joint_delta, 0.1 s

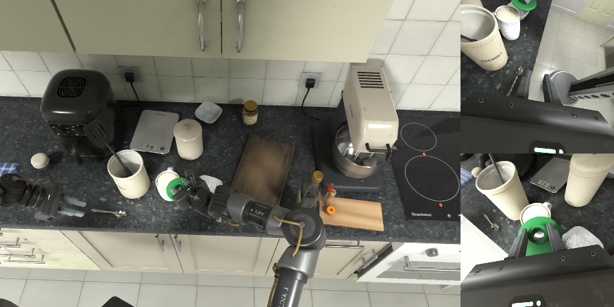R joints 102 14 -108 100 -29 -18 -62, 608 83 150, 47 63 -62, 81 -59 0, 38. L joints 113 82 -104 116 -55 35 -116, 444 357 186, 19 -72 -67, -97 -26 0, 24. Torso joints 751. Base. Camera 90 -196 1223, 54 11 -84, 22 -98 2

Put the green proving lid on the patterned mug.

R494488502466508528480462 L500500500501500500501500 B500500500
